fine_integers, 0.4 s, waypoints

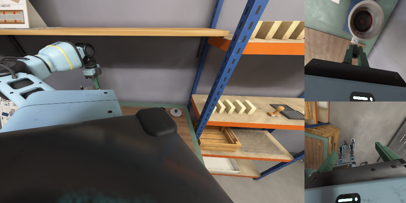R 431 -259 483, 0 -1 -100, 0 -100 1, 110. L 24 758 271, 0 0 -100, 42 91 0, 14. Base. Head 64 38. Camera 86 78 597, 34 71 -62, 90 -44 0
43122,-25856,48311,31355,42,47,11000,2405,75801,27144,-6770,-30656,-62,1450,0,0,0,11181,6640

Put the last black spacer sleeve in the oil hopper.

43137,-25907,48296,31358,42,46,11000,2400,75585,26265,-6777,-30666,28,869,-21,0,3,11164,6644
